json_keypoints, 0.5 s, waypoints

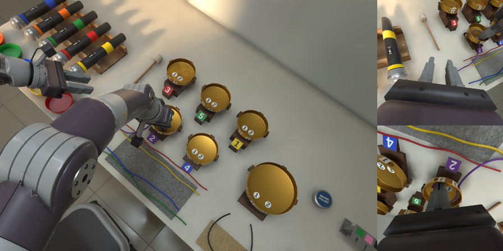R 603 26 58, 28 -8 -96, -52 82 -22, 3. L 502 265 109, 70 -30 -65, -39 -92 1, 30. Camera 401 -199 749, 34 22 -91, 71 -69 10
{"right": {"points": [569.2, 36.3, 172.3, 608.6, 17.0, 60.1, 596.7, 35.8, 55.0]}, "left": {"points": [417.8, 300.6, 186.9, 491.8, 241.6, 109.0, 511.3, 287.5, 108.7]}}

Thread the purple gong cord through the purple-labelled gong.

{"right": {"points": [570.5, 37.3, 169.9, 609.3, 19.2, 57.4, 598.8, 35.7, 52.9]}, "left": {"points": [417.6, 300.7, 187.0, 491.7, 241.8, 109.1, 511.1, 287.6, 108.8]}}
